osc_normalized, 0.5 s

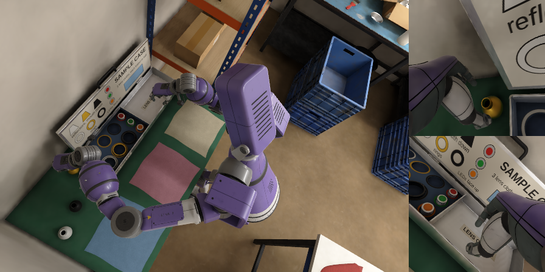R 485 -151 142, 0 0 -100, 98 20 0, 22, tips 15 21 124, 15 73 125, 6 44 74, -10 40 66. L 655 291 71, 0 0 -100, -88 -48 0, 43, tips 15 -7 125, 15 -86 125, 6 -43 74, -10 -40 66. Base. Camera 253 411 1175, -3 -45 -89, -87 -42 25

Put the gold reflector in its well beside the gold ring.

[0.000, 0.000, 0.000, 0.000, 0.000, 0.000, 0.54, 0.000, 0.000, 0.000, 0.000, 0.000, 0.000, 0.000, 0.000, 0.000, 0.000, 0.000, 0.000, 0.004, 0.001, -0.030, 0.000, 0.000, 0.000, 0.15, -0.006, -0.014, 0.000, 0.000, 0.019, 0.000, 0.000, 0.000, 0.000, 0.000, 0.000, 0.000, 0.000, 0.000, 0.000]
